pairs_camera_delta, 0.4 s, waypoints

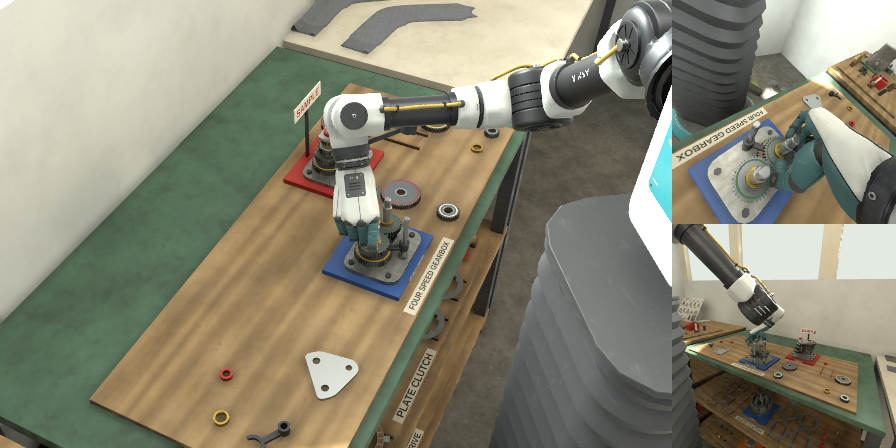R 67 26 1382, 19 68 70, -1 72 -69, 20, tips 17 22 106, 17 71 108, 6 43 73, -10 39 64, -22 40 58. Camera 1074, 1 -71 -70

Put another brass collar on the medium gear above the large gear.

position x=+1 y=-48 z=-38 rotation rx=-0.2 ry=-2.6 rz=+1.1 grip=+1 thumb thumb_x=+0 thumb_y=+0 thumb_z=+0 index index_x=+0 index_y=+0 index_z=+0 middle middle_x=+0 middle_y=+0 middle_z=+2 ring ring_x=+0 ring_y=+1 ring_z=+2 little little_x=+0 little_y=+0 little_z=+1
